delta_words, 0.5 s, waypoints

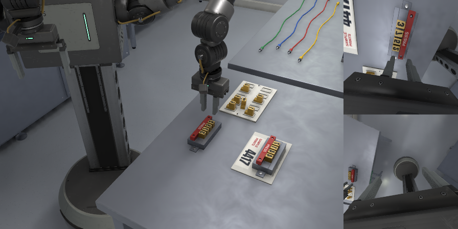R -354 460 786, 0 100 0, -100 0 -5, 110. L 92 706 922, 0 100 0, -85 0 53, 30. Camera 779, -3 62 79, 100 5 0

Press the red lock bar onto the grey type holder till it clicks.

R right 0 L up 74 away 1 tipaway 0
